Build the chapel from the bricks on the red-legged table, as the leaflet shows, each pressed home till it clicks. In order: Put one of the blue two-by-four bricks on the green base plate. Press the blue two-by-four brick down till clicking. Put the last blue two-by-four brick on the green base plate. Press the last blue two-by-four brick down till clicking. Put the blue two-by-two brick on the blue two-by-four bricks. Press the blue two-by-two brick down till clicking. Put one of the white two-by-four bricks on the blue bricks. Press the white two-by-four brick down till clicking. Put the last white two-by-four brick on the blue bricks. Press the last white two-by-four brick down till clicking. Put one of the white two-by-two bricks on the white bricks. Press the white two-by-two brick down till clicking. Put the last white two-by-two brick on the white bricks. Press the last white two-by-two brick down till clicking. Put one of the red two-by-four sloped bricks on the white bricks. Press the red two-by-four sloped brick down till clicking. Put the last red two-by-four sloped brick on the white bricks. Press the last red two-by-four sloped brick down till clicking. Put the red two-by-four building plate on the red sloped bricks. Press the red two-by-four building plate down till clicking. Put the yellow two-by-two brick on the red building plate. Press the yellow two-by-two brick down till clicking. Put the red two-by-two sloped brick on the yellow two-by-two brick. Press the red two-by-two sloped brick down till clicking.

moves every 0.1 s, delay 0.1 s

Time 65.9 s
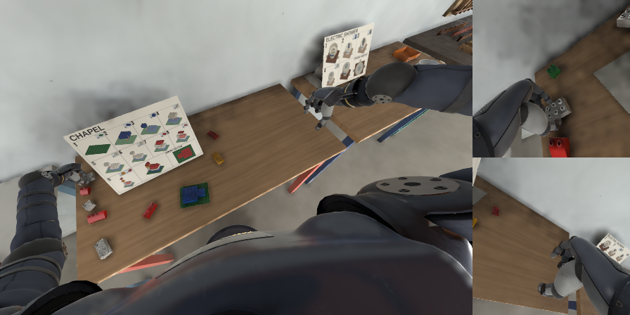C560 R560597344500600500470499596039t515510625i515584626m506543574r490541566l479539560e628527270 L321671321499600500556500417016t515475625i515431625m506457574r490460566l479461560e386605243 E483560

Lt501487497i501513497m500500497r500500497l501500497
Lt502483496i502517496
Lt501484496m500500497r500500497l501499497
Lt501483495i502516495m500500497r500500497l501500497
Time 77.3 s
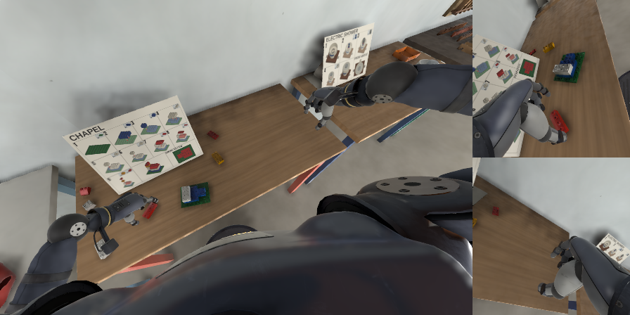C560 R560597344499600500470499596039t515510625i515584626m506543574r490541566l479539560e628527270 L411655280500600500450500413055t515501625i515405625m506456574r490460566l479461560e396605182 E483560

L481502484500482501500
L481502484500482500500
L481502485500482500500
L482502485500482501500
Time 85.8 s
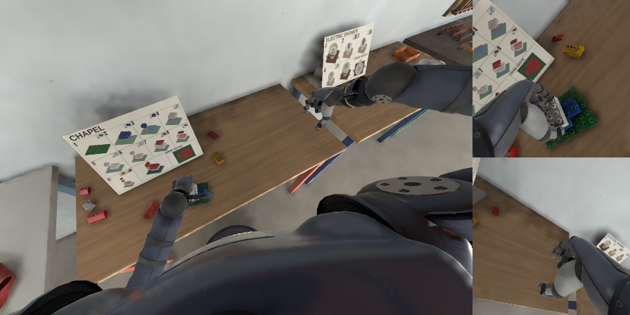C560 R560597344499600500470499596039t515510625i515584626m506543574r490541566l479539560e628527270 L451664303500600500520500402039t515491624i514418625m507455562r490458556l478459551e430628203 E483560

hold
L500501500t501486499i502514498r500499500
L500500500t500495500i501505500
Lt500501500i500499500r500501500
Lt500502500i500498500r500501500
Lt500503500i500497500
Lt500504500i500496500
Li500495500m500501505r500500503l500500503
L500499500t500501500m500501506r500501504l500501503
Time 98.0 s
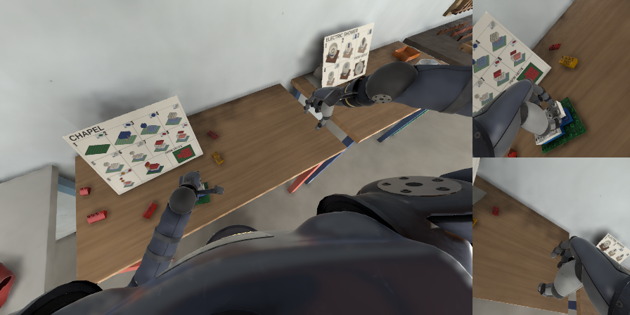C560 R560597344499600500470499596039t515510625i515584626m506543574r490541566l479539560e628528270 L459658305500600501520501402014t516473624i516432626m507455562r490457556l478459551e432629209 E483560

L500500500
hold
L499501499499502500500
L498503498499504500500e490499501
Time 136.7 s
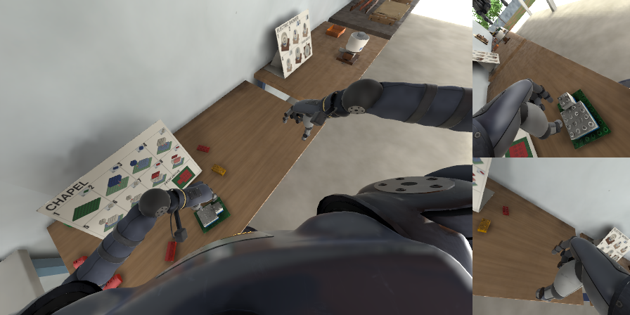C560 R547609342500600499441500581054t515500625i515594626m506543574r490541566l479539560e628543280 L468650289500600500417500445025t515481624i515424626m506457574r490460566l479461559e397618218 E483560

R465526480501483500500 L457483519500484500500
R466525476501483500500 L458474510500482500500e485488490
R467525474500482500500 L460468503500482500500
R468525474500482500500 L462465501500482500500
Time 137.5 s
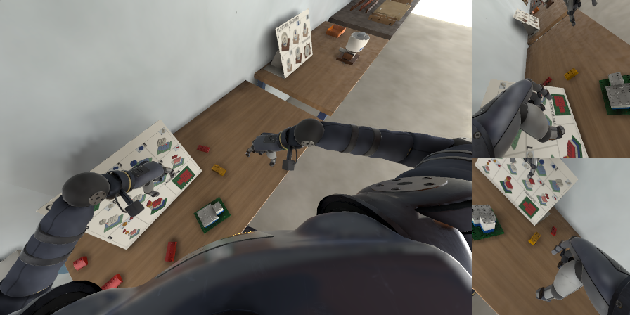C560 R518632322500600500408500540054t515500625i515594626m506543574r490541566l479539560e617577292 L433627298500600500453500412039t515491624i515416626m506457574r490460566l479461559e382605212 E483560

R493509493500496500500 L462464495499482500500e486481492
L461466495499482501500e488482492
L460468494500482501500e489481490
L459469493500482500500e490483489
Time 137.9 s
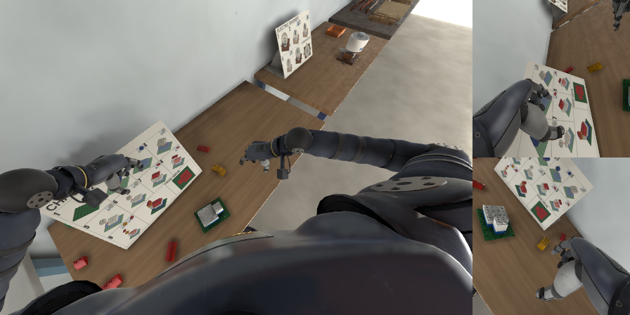C560 R514636319500600500405500532054t515500625i515594626m506543574r490541566l479539560e614582293 L414609295500600500483500401039t515491624i515416626m506457574r490460566l479461559e375594206 E483560

L457472492500482500500e494486490
L456476491499482501500e496490491
L457482491499482501500
L460488492500482500500
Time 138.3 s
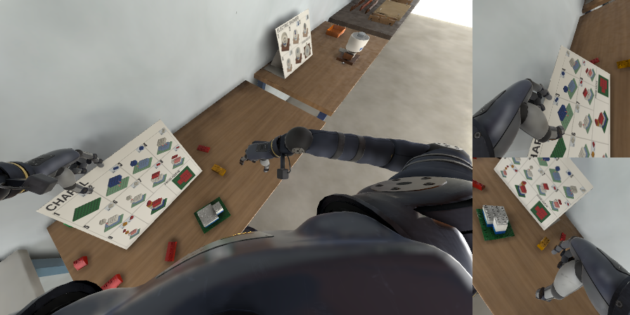C560 R514636319500600500405500532054t515500625i515594626m506543574r490541566l479539560e615582293 L395597291500600500510500401039t515491624i515416626m506457574r490460566l479461559e373590202 E483560

L470498494500485500500
L481506496499490501500
L491505499499495501500
L497502500
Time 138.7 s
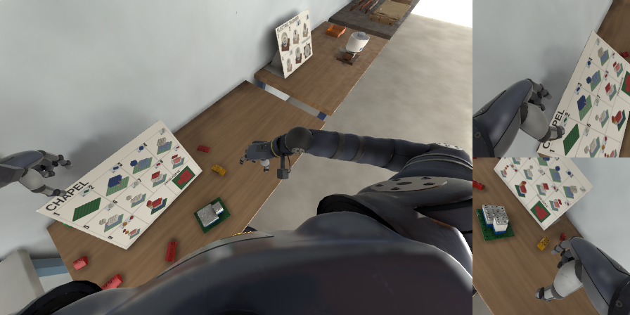C560 R514636319500600500405500532054t515500625i515594626m506543574r490541566l479539560e615582293 L384596289500600500529500404039t515491624i515416626m506457574r490460566l479461559e375591200 E483560

hold
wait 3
L501500500
L501499501
hold
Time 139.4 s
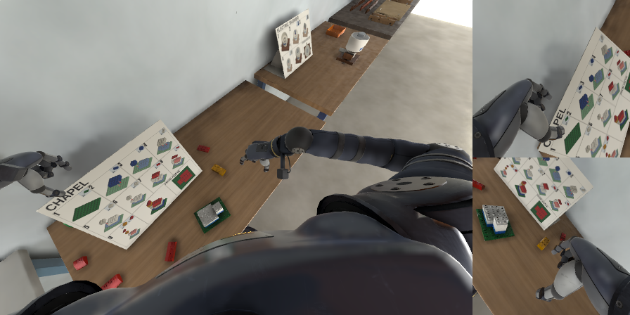C560 R514636319500600500405500532054t515500625i515594626m506543574r490541566l479539560e614582293 L383597289500600500530500405039t515491624i515416626m506457574r490460566l479461559e375591200 E483560

L500500500
hold
hold
B500500501
B500500505
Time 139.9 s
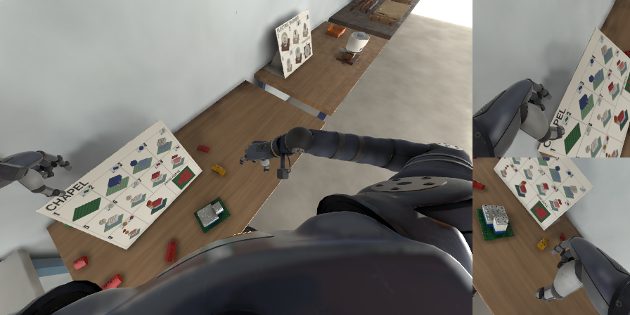C560 R514636319500600500405500532054t515500625i515594626m506543574r490541566l479539560e614582293 L383597289500600500530500405039t515491624i515416626m506457574r490460566l479461559e374591200 E483560

B500500512
B500500519
B500500526
B500500532
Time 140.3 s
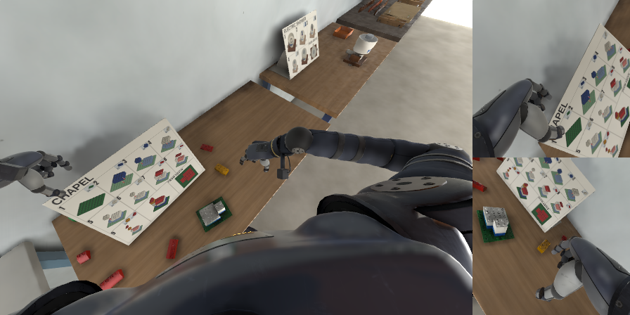C560 R514636319500600500405500532054t515500625i515594626m506543574r490541566l479539560e615582292 L383597289500600500530500405039t515491624i515416626m506457574r490460566l479461559e374591201 E483560

B500500538
R499500500 L500500499 B500500543
R499500500500499500500 B500500548
B500500553
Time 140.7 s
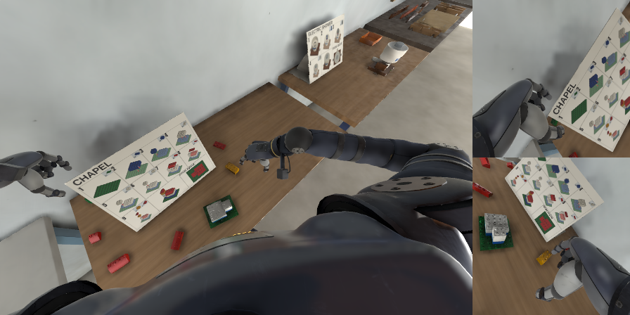C560 R514636319500600500405500531054t515500625i515594626m506543574r490541566l479539560e614582293 L383597289500600500530500405039t515491624i515416626m506457574r490460566l479461559e374591200 E483560

L499500499 B500500558
B500500563
B500500567
B500500571
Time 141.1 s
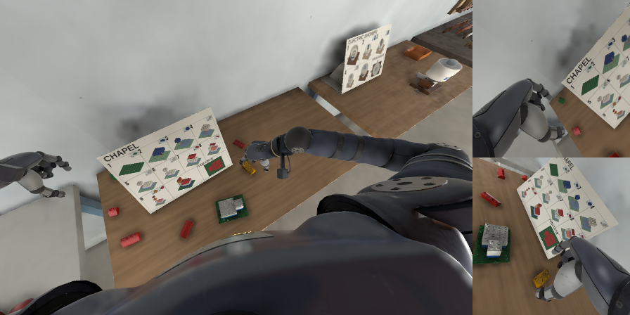C560 R514636319500600500405500531054t515500625i515594626m506543574r490541566l479539560e614582293 L383597289500600500530500405039t515491624i515416626m506457574r490460566l479461559e375591199 E483560

B500500574
B500500577
B500500579
B500500581
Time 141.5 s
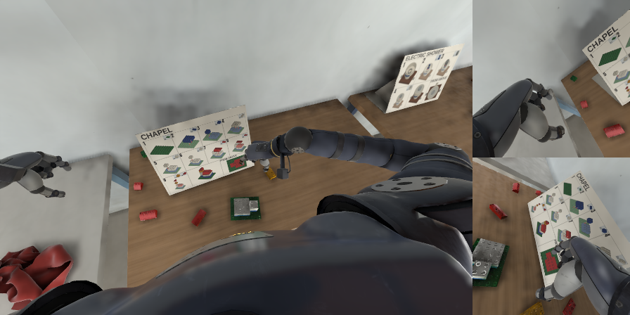C560 R514636319500600500405500531054t515500625i515594626m506543574r490541566l479539560e616582290 L383597289500600500530500405039t515491624i515416626m506457574r490460566l479461559e374591203 E483560

B500500583
B500500584
B500500584
B500500584
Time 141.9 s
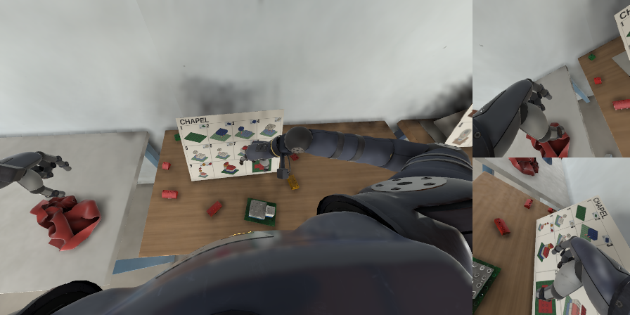C560 R514636319500600500405500531054t515500625i515594626m506543574r490541566l479539560e614582293 L383597289500600500530500405039t515491624i515416626m506457574r490460566l479461559e375591199 E483560

B500500584
B500500583
B500500582
B500500580
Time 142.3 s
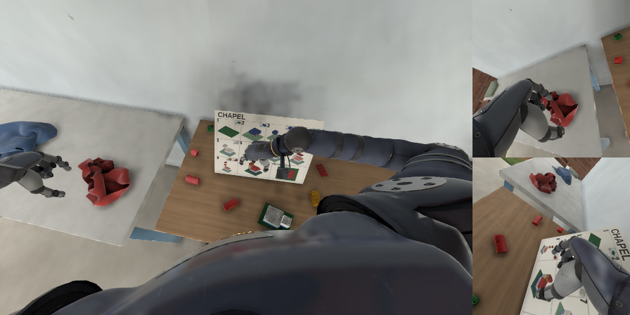C560 R514636319500600500405500531054t515500625i515594626m506543574r490541566l479539560e616582290 L383597289500600500530500405039t515491624i515416626m506457574r490460566l479461559e374591203 E483560

B500500577
B500500574
B500500570
B500500567
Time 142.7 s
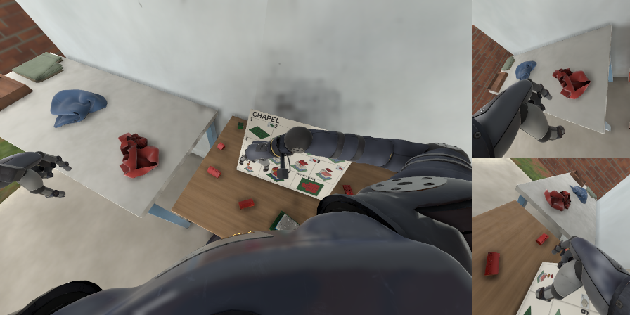C560 R514636319500600500405500531054t515500625i515594626m506543574r490541566l479539560e614582293 L383597289500600500530500405039t515491624i515416626m506457574r490460566l479461559e375591199 E483560

B500500563
B500500558
B500500553
B500500548
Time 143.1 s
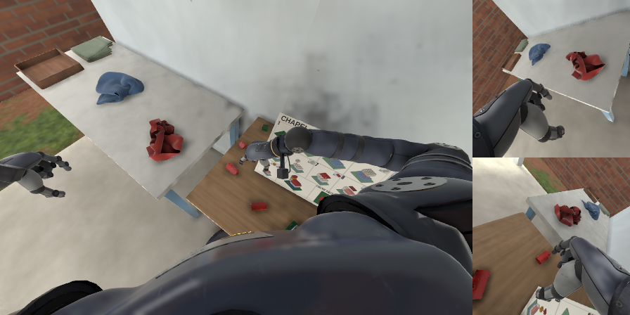C560 R514636319500600500405500531054t515500625i515594626m506543574r490541566l479539560e614582293 L383597289500600500530500405039t515491624i515416626m506457574r490460566l479461559e375591199 E483560

B500500543
L501500501 B500500537
B500500531
B500500524
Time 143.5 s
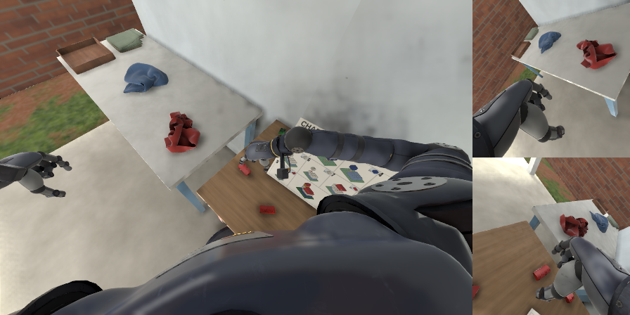C560 R514636319500600500405500531054t515500625i515594626m506543574r490541566l479539560e614582293 L383597289500600500530500405039t515491624i515416626m506457574r490460566l479461559e375591200 E483560

R501500500 B500500518
L501499501 B500500512
B500500506
L500500500 B495500501
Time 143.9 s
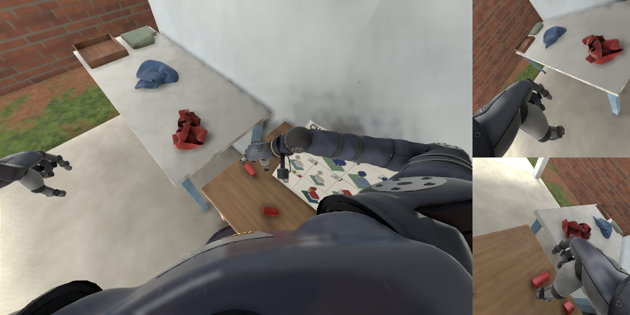C560 R514636319500600500405500531054t515500625i515594626m506543574r490541566l479539560e615582293 L383597289500600500530500405039t515491624i515416626m506457574r490460566l479461559e374591200 E483560

B484500499
R501499498 B470500499
B457500499
B448500499
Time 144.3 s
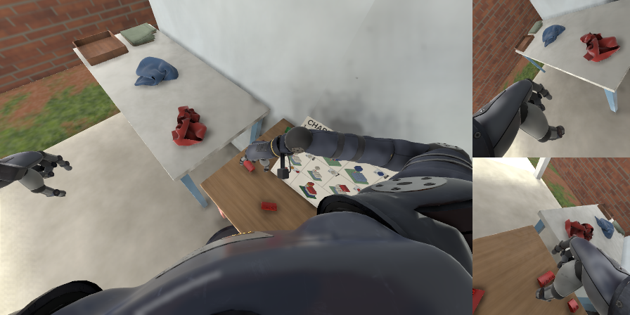C561 R514636318500600499405501531054t515500625i515594626m506543574r490541566l479539560e614582294 L383597289500600499530499405039t515491624i515416626m506457574r490460566l479461559e374591200 E483560

B442500499
B441500499
B443500499
B450500499
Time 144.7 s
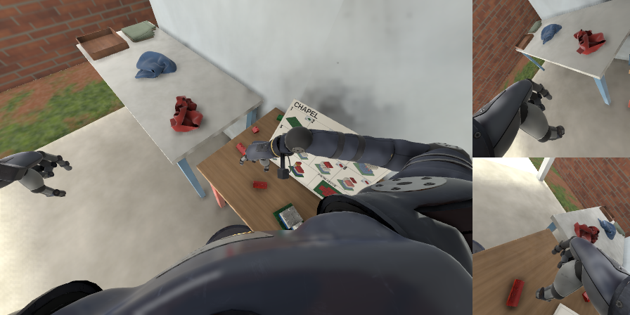C560 R514636319500600500405500531054t515500625i515594626m506543574r490541566l479539560e614582294 L383597289500600500530500405039t515491624i515416626m506457574r490460566l479461559e374591200 E483560

B459500499
B472500500
B486500500
B497500495
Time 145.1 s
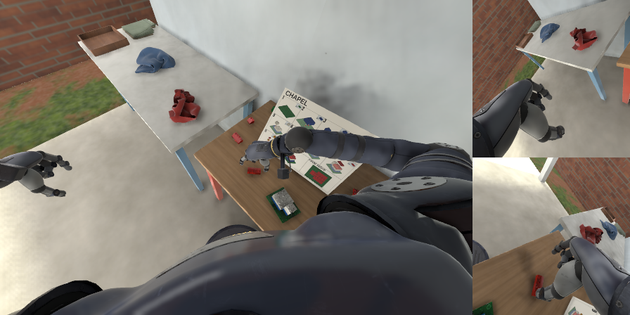C560 R514636319500600501405500531054t515500625i515594626m506543574r490541566l479539560e614582295 L383596290500600500530500405039t515491624i515416626m506457574r490460566l479461559e374591201 E483560

B501500482
R500501502499501500500 L500501503 B501500465
L502499500 B500500451
R503499498 B500500440
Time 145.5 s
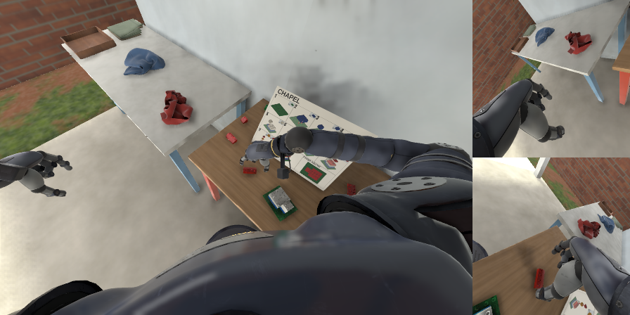C560 R514636319500600499405501532054t515500625i515594626m506543574r490541566l479539560e615582293 L384597289500600500530500405039t515491624i515416626m506457574r490460566l479461559e375591200 E483560

L502499500 B500500433
B500500431
L499501501500501500500 B500500433
B500500438
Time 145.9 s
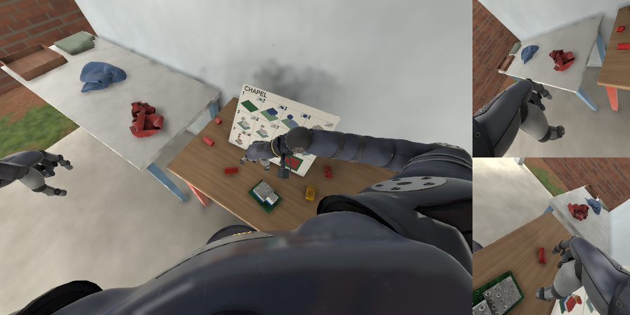C560 R514636319500600499405500532054t515500625i515594626m506543574r490541566l479539560e615581293 L384597290500600500529500404039t515491624i515416626m506457574r490460566l479461559e374591200 E483560

B500500448
B500500461
B500500477
hold
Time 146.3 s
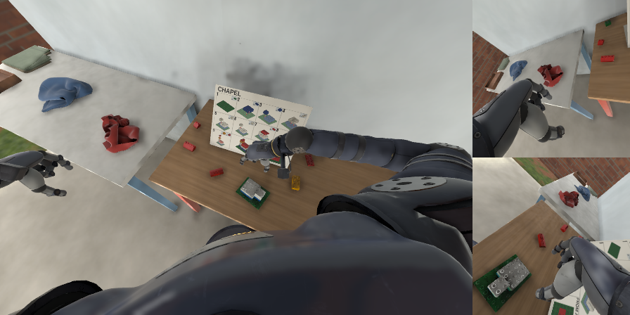C560 R514636319500600500405500532054t515500625i515594626m506543574r490541566l479539560e613581294 L383597290500600500529500404039t515491624i515416626m506457574r490460566l479461559e374591199 E483560

R498500500 L498500499500499500500
hold
hold
hold
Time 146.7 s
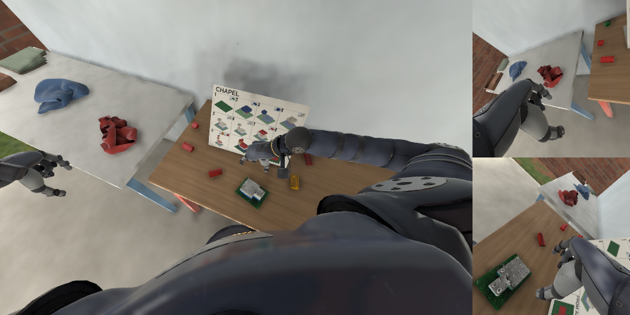C560 R514636319500600500405500532054t515500625i515594626m506543574r490541566l479539560e615582293 L383597289500600500530500405039t515491624i515416626m506457574r490460566l479461559e374591200 E483560

hold
hold
R491506503500496500500
R481512506500492500500
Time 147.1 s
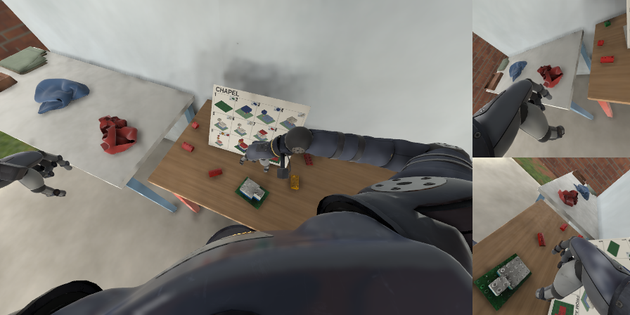C560 R514636319500600500405500531054t515500625i515594626m506543574r490541566l479539560e614582293 L383597289500600500530500405039t515491624i515416626m506457574r490460566l479461559e374591200 E483560

R471517509500488500500
R465520512500485500500
R463522513500484500500
R463522513500484500500
